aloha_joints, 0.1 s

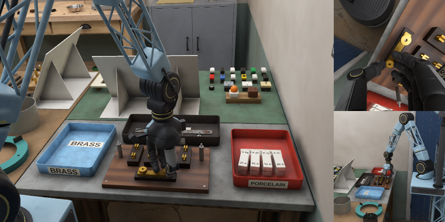R joints 36 25 4 130 -5 25 -59, 466 -259 47, 0 0 -100, 86 52 -1, 19, tips 0 -21 175, 30 14 176, 0 21 179, -30 17 177. Torso joints 469. Camera -278 -450 686, 84 20 -50, 20 -98 -6
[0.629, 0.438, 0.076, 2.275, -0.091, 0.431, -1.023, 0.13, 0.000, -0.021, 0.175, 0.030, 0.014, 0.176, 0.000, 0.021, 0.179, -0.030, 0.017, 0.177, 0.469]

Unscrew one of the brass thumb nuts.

[0.755, 0.448, 0.215, 2.273, -0.225, 0.440, -1.411, 0.03, 0.000, -0.014, 0.173, 0.030, 0.014, 0.176, 0.000, 0.014, 0.176, -0.030, 0.016, 0.177, 0.469]
